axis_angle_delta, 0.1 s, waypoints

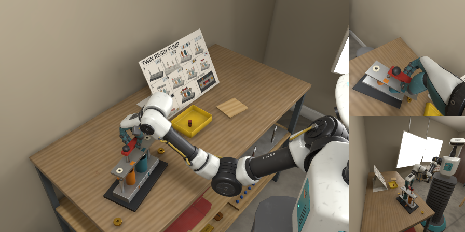R 588 -278 213, 0 0 -100, 97 -26 0, 19, tips 16 29 124, 24 63 125, 6 63 125, -10 43 56, -22 42 51. Base. Camera 255 481 1061, 18 -73 -66, -97 -24 0

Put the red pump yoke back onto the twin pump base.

position: 0.0 0.0 -0.9; rotation: 0.06 -0.49 -0.87 0.7; gripper: 0.5; thumb: 0.1 1.4 -0.4; index: -0.1 -0.7 -0.2; middle: -0.1 -0.7 -0.3; ring: 0.0 0.0 0.0; little: 0.0 0.0 0.0
base: 0.0 0.0 0.0
